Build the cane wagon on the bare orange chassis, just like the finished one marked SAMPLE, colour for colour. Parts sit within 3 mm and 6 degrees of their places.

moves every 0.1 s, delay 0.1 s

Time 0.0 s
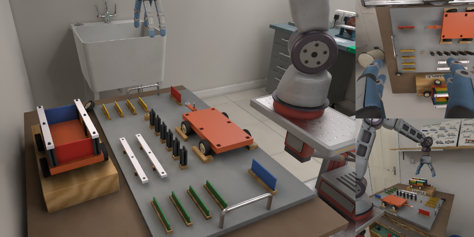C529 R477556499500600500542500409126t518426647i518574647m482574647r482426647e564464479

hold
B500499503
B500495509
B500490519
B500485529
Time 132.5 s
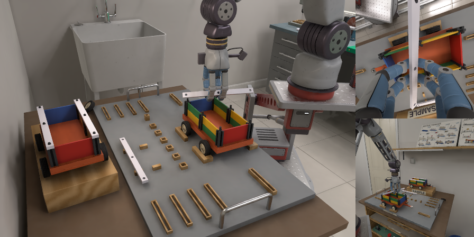C529 R529598458502600499520498402004t518490646i518510646m482509646r482491646e586466487

R494509501501484501500t500499500
R497511500501490501500i500501500
R498513500500495500500
R499512500t500501500i500499500m500499500r500501500
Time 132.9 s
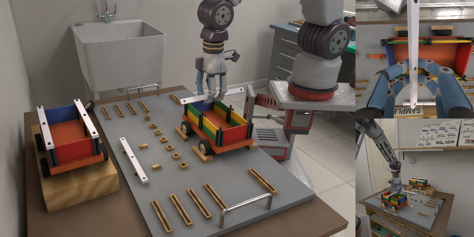C529 R526601458500600500544500410005t518489646i518510646m482510646r482491646e583468486

R500510501t500504499i500495498m500495499r500504499
R500508500t500505498i500493497m500494498r500506498
Rt500503499i500495498m500496499r500504499
Rt500501500i500499500m500499500r500501500
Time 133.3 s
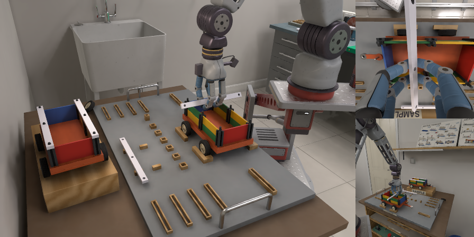C529 R526605458500600500545500411000t518492645i518507645m482507645r482493645e580469485

Rt500499501i500501501m500501500r500499500
Rt500498500i500502501m500501500r500499500
Rt500498500m500501500r500499500
R500502500500501500500i500502501m500502501r500498501
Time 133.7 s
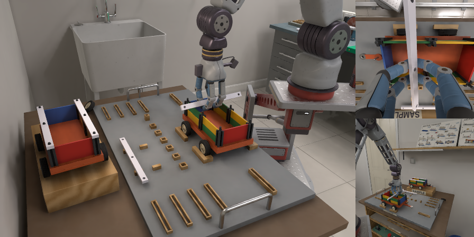C529 R526605458500600500545500411000t518492646i518507645m482508645r482492645e580469484

R500505500500503500500t500499501i500502501
R500508500
R500508500
R500506500i500501500
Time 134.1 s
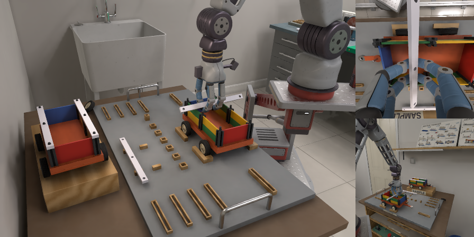C529 R526607458500600500543500410003t518490646i518509646m482509646r482491646e578470484

R500505501r500499500
R499504502t500499500i500502500m500502500r500498500
R498504503t500495500i500506500m500506500r500494500
R498503503t500491500i500510500m500510500r500491500
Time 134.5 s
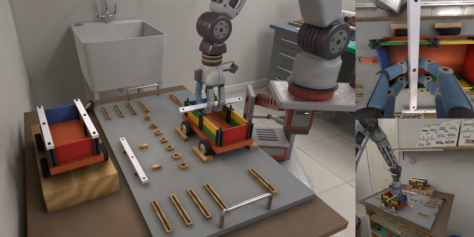C529 R526609459500600500543500410004t518490646i518510646m482510646r482490646e577471483

R499503504t500491500i500510500m500510500r500490500
hold
R501500503t500497500
hold
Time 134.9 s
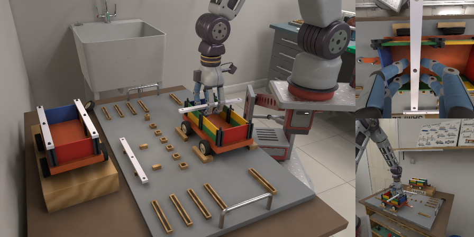C529 R525610460500600500543500409024t518480646i518520646m482519646r482481646e576471484

hold
hold
R503498501500501500500
R505496501500502500500
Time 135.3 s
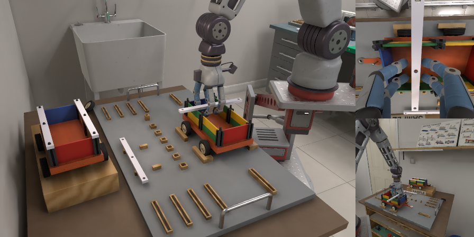C529 R525610460500600500543500409026t518479646i518521646m482521646r482479646e576471484

R507493501500503500500
R506492501500503500500
R504492501
R501495500
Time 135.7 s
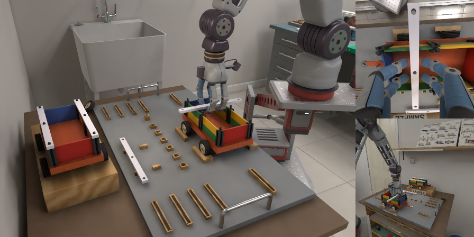C529 R528608461500600500539500408026t518479646i518521646m482521646r482479646e579470485

hold
R500499500
Rt500501500i500499500m500499500r500501500
Rt500505500i500496500m500496500r500504500
Ri500492500m500492500r500508500
Rt500505500i500496500m500496500r500506500
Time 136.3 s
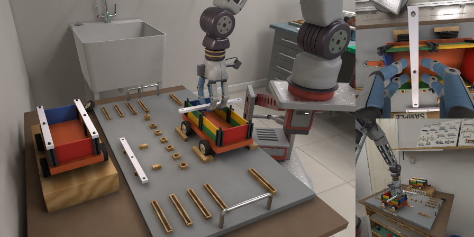C529 R528607461500600500539500408024t518480646i518520646m482520646r482480646e580469485

Rt500505500i500496500m500496500
Rt500502500
Rt500508496i500487495m500487495r500513495
Rt500517491i500473487m500474487r500526487
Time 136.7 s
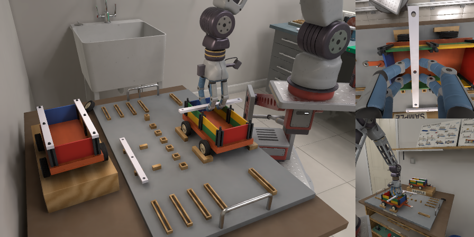C529 R528607461500600500539500408014t518486647i518516646m482515646r482485646e580469486

Rt500524487i500465480m500466480r500534480
Rt500523488i500467481
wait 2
R500498500t500522488
R500496500
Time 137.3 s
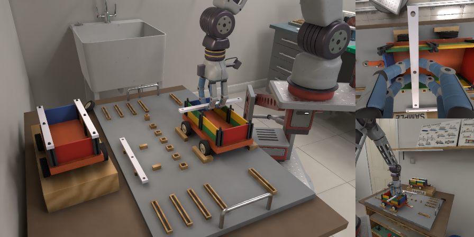C529 R528607461500600500539500408010t518487645i518513645m482513645r482487645e580469486

R500494500
R500492500
R500491500
R500491500500501500500
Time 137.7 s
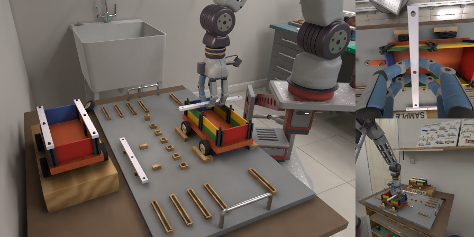C529 R528604461500600500539500408010t518487645i518513645m482513645r482487645e582468486

R502493499500506500500
R504494499500513500500
R508495497500522500500
R510496497500530500500
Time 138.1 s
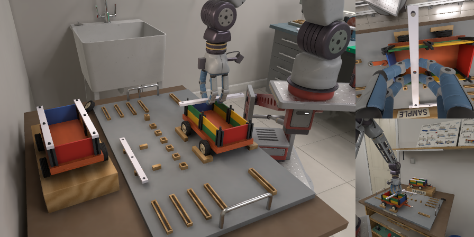C529 R529601461500600500531500405010t518487645i518513645m482513645r482487645e584467487

R513496495500539500500
R514497495500545500500
R517497494500550500500
R517499495500552500500
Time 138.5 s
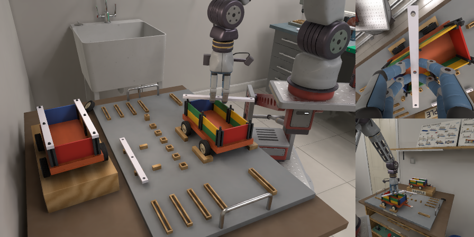C529 R534600459500600500482500402010t518487645i518513645m482513645r482487645e588465487

R516500495500549499500
R514502496500543499500
R511503496500535500500
R509505497500527500500
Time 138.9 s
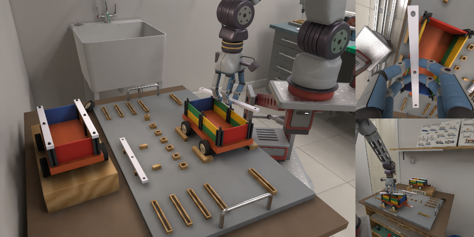C529 R540600457500600500425500434010t518487645i518513645m482513645r482487645e592464487

R505506498500516500500
R502505500500508500500
R501503500500503500500
hold
